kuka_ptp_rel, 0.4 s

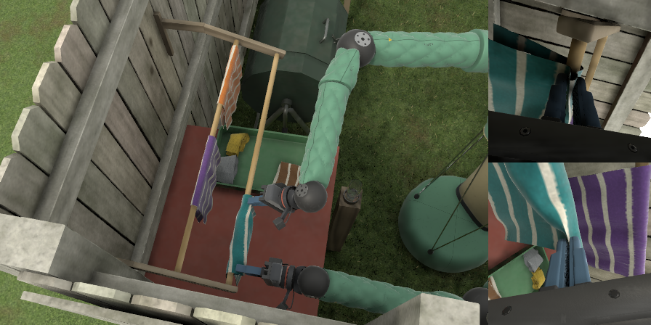R joints 105 23 -101 76 -128 86 -1, 1063 -157 525, 65 -47 -60, 49 -35 80, 2. L joints 74 18 -57 62 64 -21 -91, 1179 7 512, 81 -58 -8, 7 -5 100, 9. Torso joints 848. Base. Camera 1178 288 1820, -10 -40 -91, -91 41 -8

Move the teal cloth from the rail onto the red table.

R: GRIP(0.0)
L: PTP_REL {A1 0.10, A2 1.07, A3 -0.78, A4 1.33, A5 0.26, A6 0.13, A7 0.87}
L: GRIP(5.7)
